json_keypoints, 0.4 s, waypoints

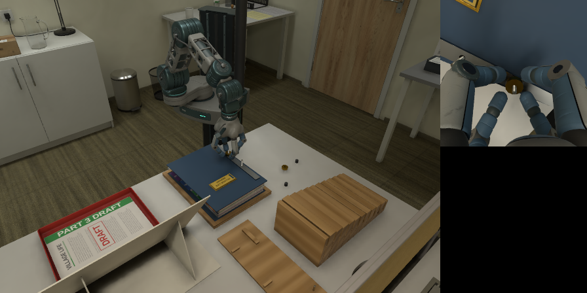R 383 352 839, -1 0 -100, -62 -78 1, 35, tips 0 -27 157, 27 0 157, 0 26 157, -27 0 157. Base. Camera 1258 832 1597, -69 -41 -59, -51 86 -1
{"arm": {"points": [384.0, 352.5, 959.2, 400.1, 373.6, 839.1, 366.2, 330.9, 839.4], "thumb": [0.0, -27.1, 157.0], "index": [27.1, 0.0, 157.3], "middle": [0.0, 26.5, 157.3], "ring": [-26.6, 0.0, 157.2]}, "base": [0.0, 0.0, 0.000]}

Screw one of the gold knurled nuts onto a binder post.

{"arm": {"points": [383.4, 352.2, 960.0, 394.7, 367.2, 840.0, 370.6, 337.0, 840.1], "thumb": [0.0, -21.1, 156.5], "index": [19.6, 0.0, 156.3], "middle": [0.0, 19.0, 156.3], "ring": [-19.1, 0.0, 156.2]}, "base": [-0.1, 0.0, -0.001]}
